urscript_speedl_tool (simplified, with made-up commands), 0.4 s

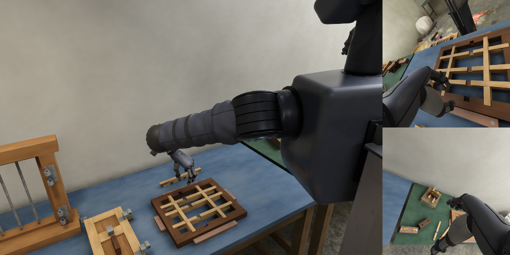R 619 167 994, 0 100 0, -13 0 99, 96, tips 15 -12 123, 21 106 124, 4 106 125, -13 107 122, -28 104 102. L -54 679 934, 1 100 0, -90 1 43, 31, tips 15 -24 124, 24 -70 125, 6 -70 125, -9 -41 66, -21 -39 60. Base. Camera 1653, -1 41 91, 100 4 0

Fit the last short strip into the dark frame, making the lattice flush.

right: speedl(in_tool([0.000, 0.000, 0.000, 0.00, 0.00, 0.00]), a=5)
right: rq_move(0)
right: set_thumb([0.000, 0.000, 0.000])
right: set_index([0.000, 0.000, 0.000])
right: set_middle([0.000, 0.000, 0.000])
right: set_ring([0.000, 0.000, 0.000])
right: set_little([0.000, 0.000, 0.000])
left: speedl(in_tool([-0.025, 0.023, -0.001, -0.01, 0.00, -0.71]), a=5)
left: rq_move(171)
left: set_thumb([0.000, 0.000, 0.000])
left: set_index([0.000, 0.000, 0.000])
left: set_middle([0.000, 0.000, 0.000])
left: set_ring([0.000, 0.000, 0.000])
left: set_little([0.000, 0.000, 0.000])
set_base([0.000, 0.000, 0.000])
